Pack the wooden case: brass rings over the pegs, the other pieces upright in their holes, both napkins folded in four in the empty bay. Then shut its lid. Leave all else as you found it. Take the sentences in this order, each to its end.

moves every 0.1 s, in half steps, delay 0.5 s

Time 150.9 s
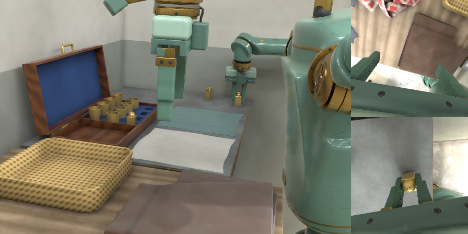C517 R563599633501599517600500491023e633543607 L502543394501600500514500599110e565485361

hold
R500490500
R500478500
R501466498e500498500
R498458499
R491448495
R480444490
R458454476500502500500
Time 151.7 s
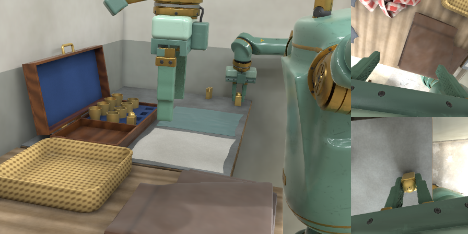C517 R563598633501599517600500491023e633542607 L502543394501600500514500599110e565485361

R437472464500504500500e442494529
R424488457500506500500
R420496456
R421500455500504500500
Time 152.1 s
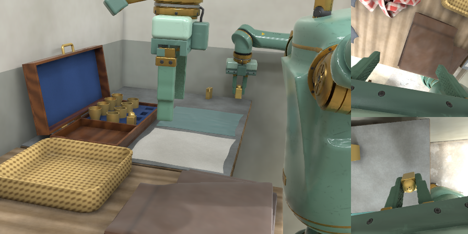C517 R562589632501599517600500491023e632540608 L502543394501600500514500599110e565485361

R424500454500504500500
R421500455500506500500
R421498455
R421498455499504502500
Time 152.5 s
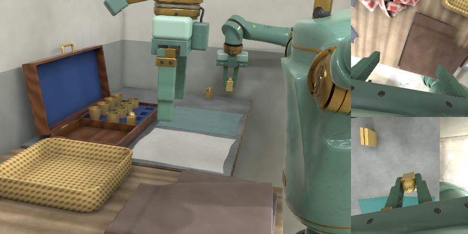C517 R549584625502598517599500488023e618538614 L502543394501600500514500599110e566485361

R423498456499504502500e415486503
R420500456499504502500e414482497
R418498455500504503500e412482490
R420500454502504501500
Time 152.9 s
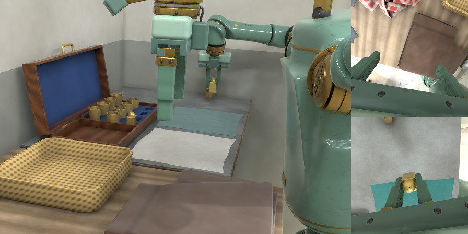C517 R532584615503598517599499484023e600536618 L502543394501600500514500599110e566485361

R421500455500504500500
R423498456499504502500
R423498456500504503500
R423502456502504501500
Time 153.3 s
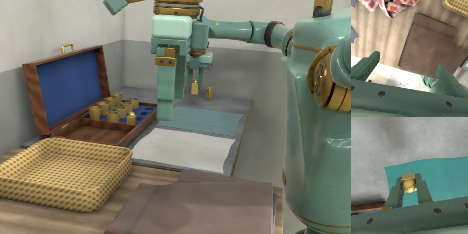C517 R516584606504599516598499481023e581532617 L502543394501600500514500599110e565485361

R424504457502504501500
R434510462
R446516469
R467524480
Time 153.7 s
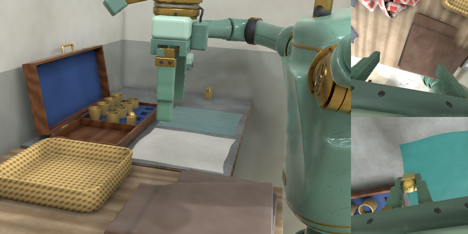C517 R499584597504599516598499478023e563531612 L502543394501600500514500599110e565485361

R486524492
R497516500
hold
R502500501
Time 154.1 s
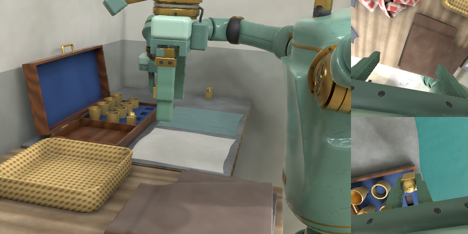C517 R485586588505598517597499476023e549532604 L502543394501600500514500599110e565485361

hold
hold
hold
R503500500
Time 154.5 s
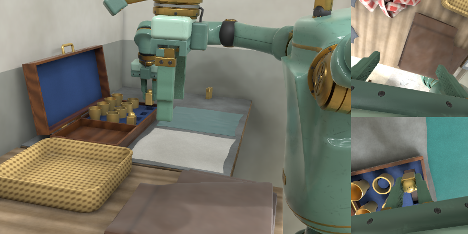C517 R481590586504598517597500476023e547534603 L502543394501600500514500599110e565485361

R503504500
R500506500
R500508500
R501508498
R503508500
R502506501
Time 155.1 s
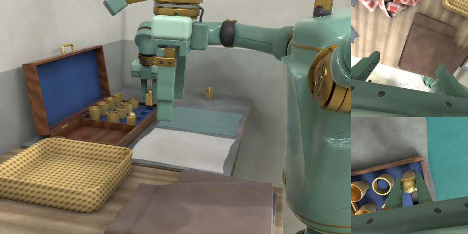C517 R481590586504598517597500476023e547534603 L502543394501600500514500599110e565485361

R500508500
R500508500
R501508498
R503508500
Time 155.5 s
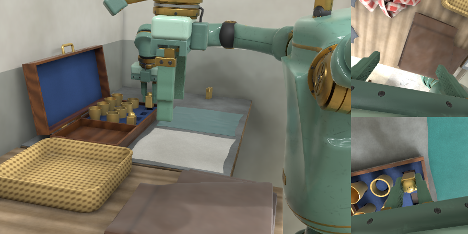C517 R481592586504598517597500476023e547535603 L502543394501600500514500599110e565485361

R502508501
R500508500
R500506500
R501504498
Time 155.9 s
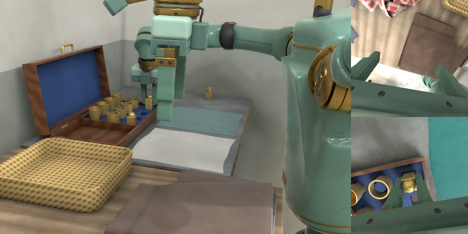C517 R481594586504598517597500476023e547536603 L502543394501600500514500599110e565485361

hold
hold
hold
R502500501500500500510
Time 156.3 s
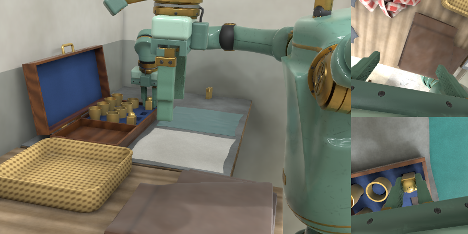C517 R481596586504598517597500476023e547537603 L502543394501600500514500599110e565485361

R502500501500500500506
hold
hold
hold
hold
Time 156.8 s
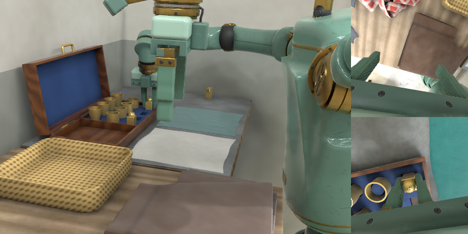C517 R481597586504598517597500476025e547537603 L502543394501600500514500599110e565485361

R500482500
R500462500
R503440502
R511432511
R529446535500502500500
R547472557500506500500
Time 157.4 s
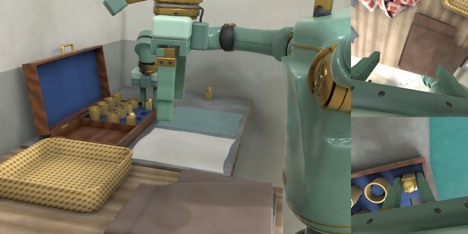C517 R482597586504598517597500476029e547536603 L502543394501600500514500599110e565485361

R559492571501506498500
R560498573501506498500
R561498572501506498500
R559498571501506498503
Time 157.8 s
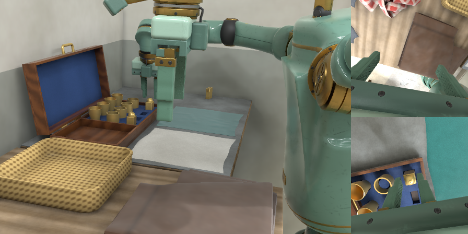C517 R483585588504599517597500476029e550530605 L502543394501600500514500599110e565485361

R559500571501506498500
R558500569501506498500
R558498569501506498500
R559498571503506500500
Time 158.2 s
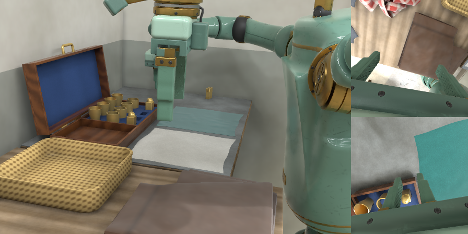C517 R494583602505598517596500472029e564530613 L502543394501600500514500599110e565485361

R561500572503506500500
R561500572501506498500
R559500571501506498500
R558500572503506500500
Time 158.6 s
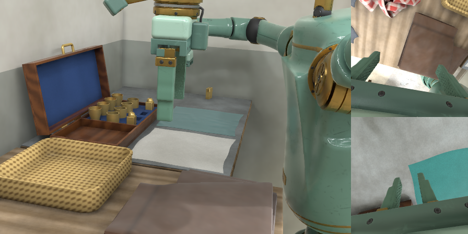C517 R506583617506598517595500468032e577531616 L502543394501600500514500599110e565485361

R558500572503506500500
R558504569501506498500
R551512562
R541520552
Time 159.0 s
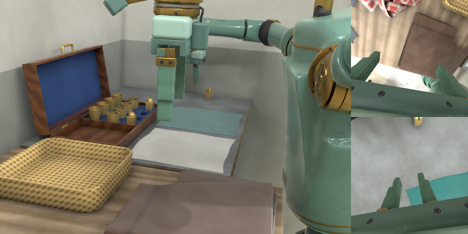C517 R519583632507598518593500464032e589533618 L502543394501600500514500599110e565485361

R529518538
R521514529
R511506516
hold
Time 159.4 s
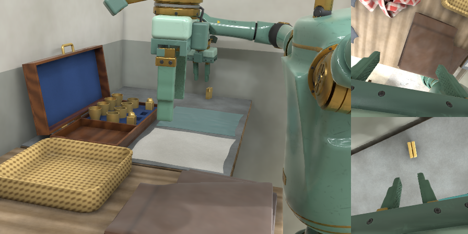C517 R531584646508598518592500460032e597535618 L502543394501600500514500599110e565485361

hold
hold
hold
R501500498
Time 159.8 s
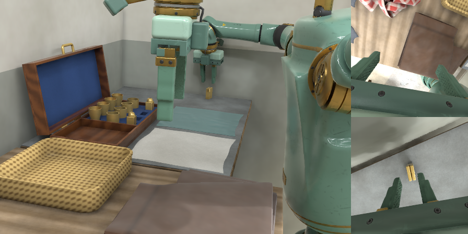C517 R536587654509598518592499460032e599535618 L502543394501600500514500599110e565485361

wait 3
R501512498500502500500
R503526500500504500497
R504540498500504500500
R503544500
R503538500
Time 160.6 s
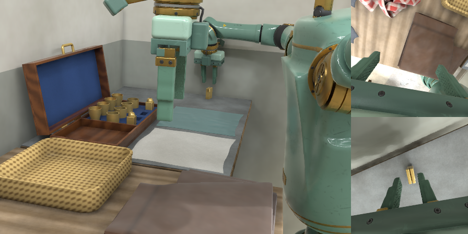C517 R536588654509598519592500460032e599535618 L502543394501600500514500599110e565485361

R502526501
R501514498
hold
hold
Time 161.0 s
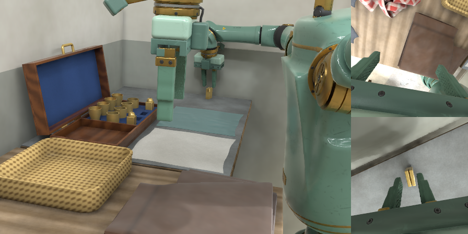C517 R537594654509598518591499458029e599536618 L502543394501600500514500599110e565485361

hold
R500498500502500501493
hold
R502500501500500500493
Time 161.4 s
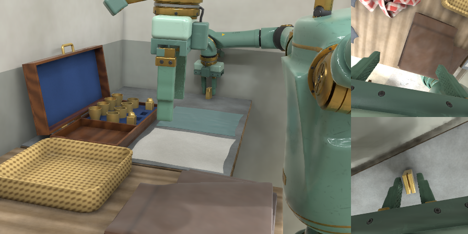C517 R537599654509598518591499458029e599536618 L502543394501600500514500599110e565485361

hold
R501500498500500500494
R501500498
hold
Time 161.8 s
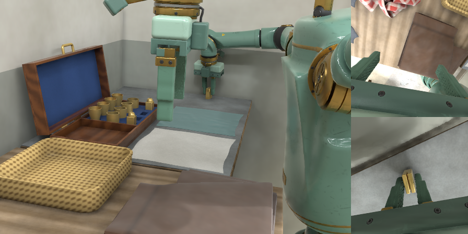C517 R537599654509598519591500458022e600536618 L502543394501600500514500599110e565485361

hold
R502490501
R500480500
R500466500
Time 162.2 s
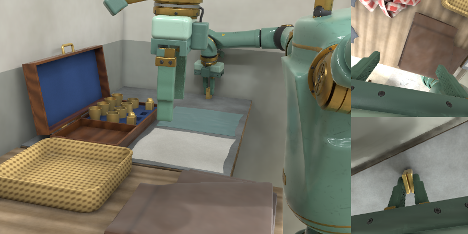C517 R537599654509598519591500458016e600536618 L502543394501600500514500599110e565485361

R500456500
R496444495
R491442485
R475452463500498500500
R461468440498496499500
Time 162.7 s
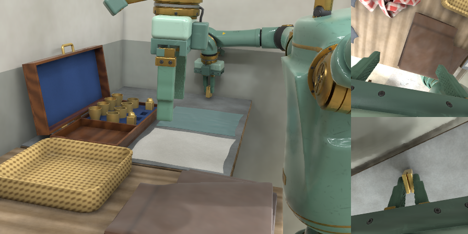C517 R537595654509598519591500458016e600536618 L502543394501600500514500599110e565485361

R450484427498494499500
R450494424500494500500
R450500424500496500500
R451500422500496500500
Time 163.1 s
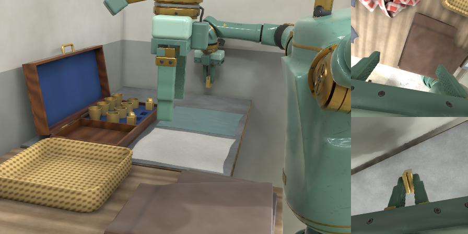C517 R535584651508598519591501459016e599535618 L502543394501600500514500599110e565485361

R450500424500494500500e454488500
R452500425499494502500
R452498425499494502500
R453500423
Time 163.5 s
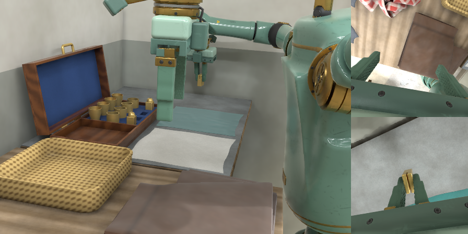C517 R524582635508598519593500462016e592534618 L502543394501600500514500599110e565485361

R450500424500494500500
R450500424500494500500
R450500424499494502500
R452500425499494502500
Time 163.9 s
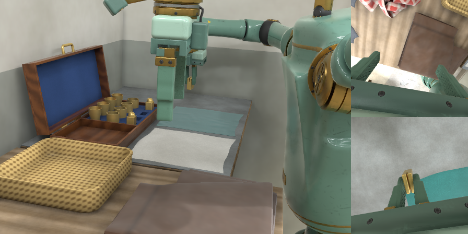C517 R514583619507598520594500466016e582532617 L502543394501600500514500599110e565485361

R452500425499494502500
R453500423500494500500
R450500424
R450498424500494500500
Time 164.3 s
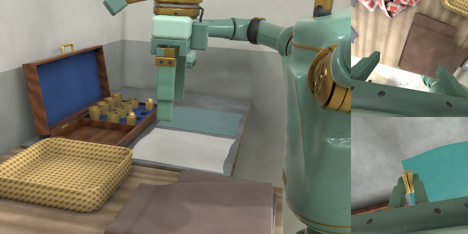C517 R503583604506598520595500469016e569531614 L502543394501600500514500599110e565485361

R449500425499494502500
R447504431
R449512445499498502500
R452518461
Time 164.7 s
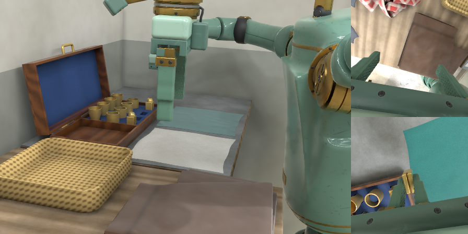C517 R493583588506598520596500473016e555531608 L502543394501600500514500599110e565485361

R470524480
R488524493
R497516500
hold
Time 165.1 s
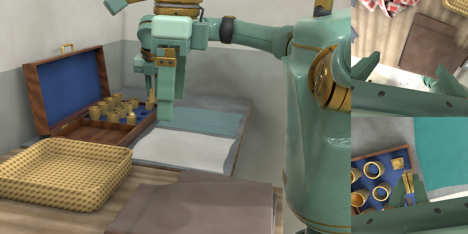C517 R482585574505598520597500476016e542531599 L502543394501600500514500599110e565485361

hold
hold
R502500501
R502504501
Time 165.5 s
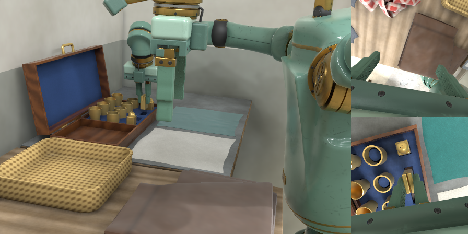C517 R478589571505598520597500476016e538533596 L502543394501600500514500599110e565485361

R503506500
R503508500
R502508501
R502508501
R502506501
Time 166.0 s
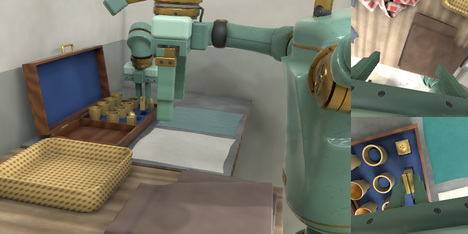C517 R478590571505598520597500476016e538534596 L502543394501600500514500599110e565485361

R501506498
R501508498
R500508500
R502508501
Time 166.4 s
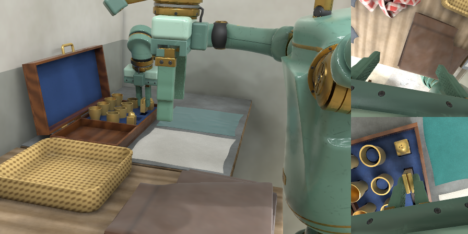C517 R478592571505598520597500476016e538535596 L502543394501600500514500599110e565485361

R502508501
R503508500
R501508498
R500506500
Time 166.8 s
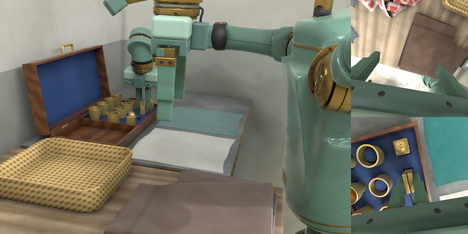C517 R478594571505598520597500476016e538536596 L502543394501600500514500599110e565485361

R500504500
hold
hold
hold
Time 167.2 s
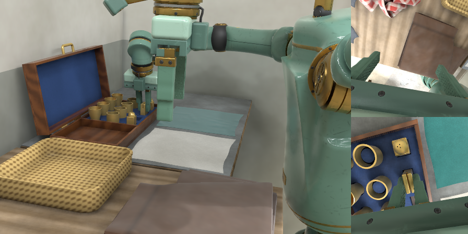C517 R478596571505598520597500476016e538537596 L502543394501600500514500599110e565485361

R500498500500500500510
R502498501500500500507
hold
hold
hold
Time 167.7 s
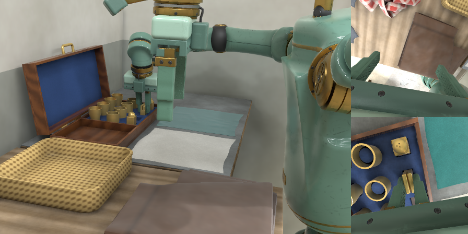C517 R478596571505598520597500476016e538537596 L502543394501600500514500599110e565485361

hold
R501484498
R501464498
R504442495
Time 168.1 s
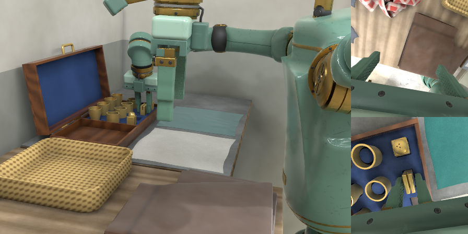C517 R478596571505598520597500476023e538537596 L502543394501600500514500599110e565485361

R512434491500500500504
R532446474496500499500
R554466459492500501504
R565484449489500501500
R570492445489500501504
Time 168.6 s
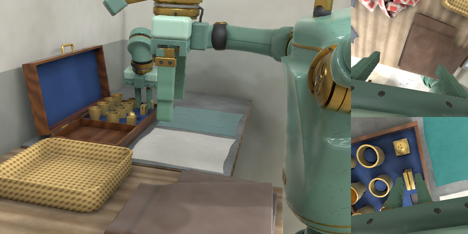C517 R478590571505598520597500476023e539534596 L502543394501600500514500599110e565485361

R570496445489500501500
R571496444489500501503
R571498444487500500500
R568498444489502501503
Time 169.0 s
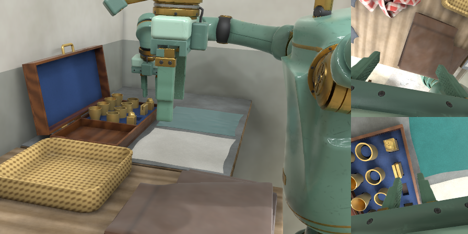C517 R487582564503599515597500476031e543530600 L502543394501600500514500599110e565485361

R562498449489502501500
R553496457490500500500
R542498469493500500500
R530498478494500501500
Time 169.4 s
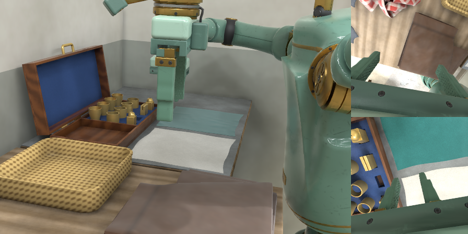C517 R502581552501600508597500476038e547533604 L502543394501600500514500599110e565485361

R515500487
hold
R501500498
hold
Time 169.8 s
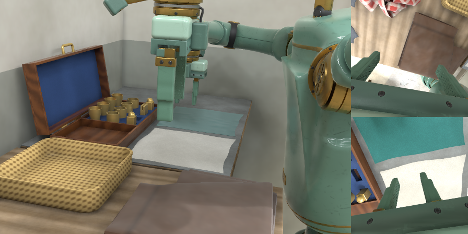C517 R512581544500600502597500476041e549536605 L502543394501600500514500599110e565485361

hold
R498498496 B500500499
R495500491500498500500 B500499496
R493500487 B499497493
R491500483500496500500 B499496491
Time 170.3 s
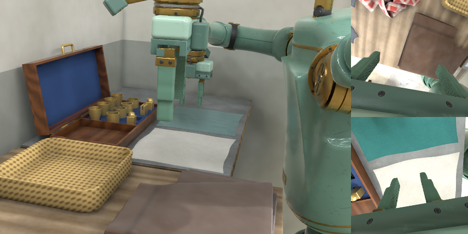C517 R514581542500600500597500476041e549536605 L502543394501600500514500599110e565485361

R487498478500496500500 B498496489
R483498470500494500500 B498495487
R481498464500494500500 B498494484
R480500463499492502500 B498494482
R477500460499492502500 B497493480
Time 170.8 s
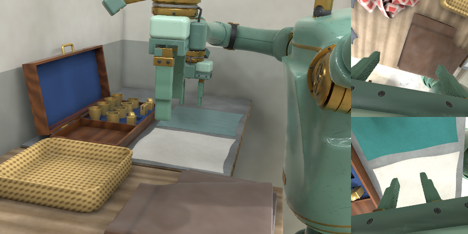C517 R514581542500600501597500476041e549536605 L501543396501600500515500599110e564485363

R475500454500492500500 B497492479
R474498452500492500500 B497492478
R472500451499490502500e459506460 B497492476
R472500450499490502500 B497491476
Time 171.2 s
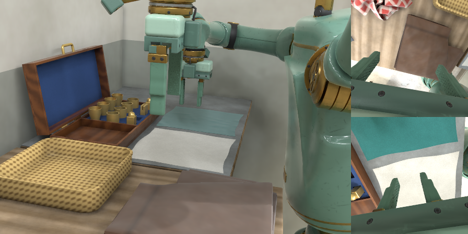C517 R514581541501600501597500476041e548536604 L499543403501600500519500598110e560485367

R472500449499490502500 B497491476
R471498449500490500500 B497491475
R473498449500490500500 B497491475
R474498450499490502500 B497491476
